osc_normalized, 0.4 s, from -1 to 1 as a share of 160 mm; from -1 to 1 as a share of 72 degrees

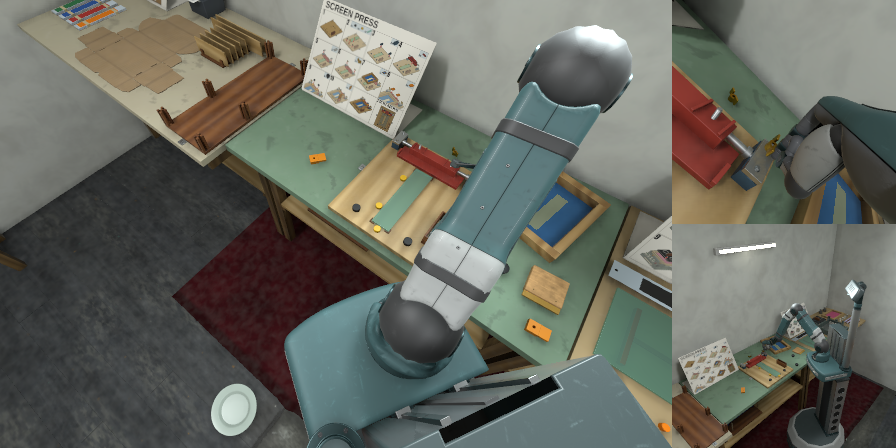R 399 -452 50, 10 -14 -98, 57 -80 17, 0, tips 21 44 80, 17 48 125, 6 44 74. Base. Camera 2 149 766, 47 -18 -87, -35 -94 0

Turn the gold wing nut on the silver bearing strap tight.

[0.050, 0.027, 0.008, 0.003, 0.003, 0.017, 1.00, 0.000, 0.000, 0.000, 0.000, 0.000, 0.000, 0.000, 0.000, 0.000, 0.000, 0.000, 0.000]
